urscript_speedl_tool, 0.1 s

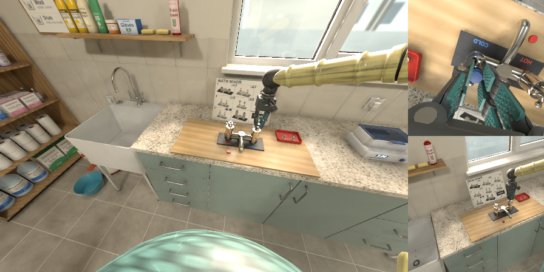R 299 437 604, 0 100 -1, -99 0 14, 18. Base. Camera 612, 0 66 75, 100 0 0

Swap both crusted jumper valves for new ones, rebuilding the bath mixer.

speedl(in_tool([0.000, 0.001, 0.006, 0.01, 0.01, 0.07]), a=5)
rq_move(254)
set_base([0.000, 0.000, 0.00])
